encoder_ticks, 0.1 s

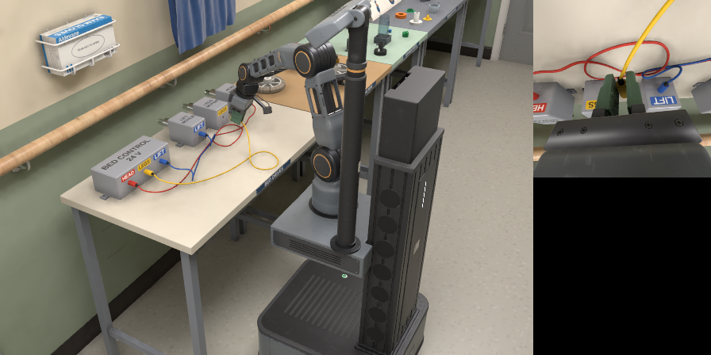R joints 20 12 108 15 44 -40, 505 -124 80, 31 7 -95, -20 98 1, 15. Torso joints 298. Base. Camera -597 1437 1052, 45 -71 -54, -85 -52 -2
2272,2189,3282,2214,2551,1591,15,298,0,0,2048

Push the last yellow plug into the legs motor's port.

2285,2283,3176,2141,2591,1722,0,298,0,0,2048
